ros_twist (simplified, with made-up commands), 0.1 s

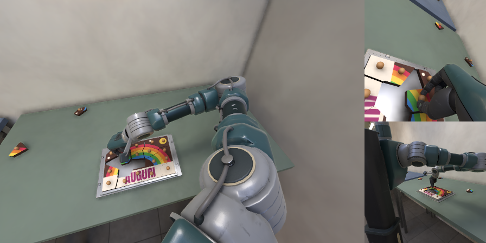R 461 -156 45, 3 3 -100, 89 45 4, 3, tips 15 34 125, 16 58 126, 6 45 64, -10 41 58, -22 41 52. Base. Head -55 49. Camera 97 -69 581, 38 -54 -75, -82 -57 0

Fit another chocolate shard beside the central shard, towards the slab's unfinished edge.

twist: {linear: {x: 0.006, y: -0.003, z: -0.023}, angular: {x: 0.00, y: 0.00, z: 0.00}}
gripper: {position: 0.000}
thumb: {thumb_x: 0.000, thumb_y: 0.000, thumb_z: 0.000}
index: {index_x: 0.000, index_y: 0.000, index_z: 0.000}
middle: {middle_x: 0.000, middle_y: 0.000, middle_z: 0.000}
ring: {ring_x: 0.000, ring_y: 0.000, ring_z: 0.000}
little: {little_x: 0.000, little_y: 0.000, little_z: 0.000}
cmd_vel: {linear: {x: 0.000, y: 0.000}, angular: {z: 0.00}}
head: {pan: 0.00, tilt: 0.00}
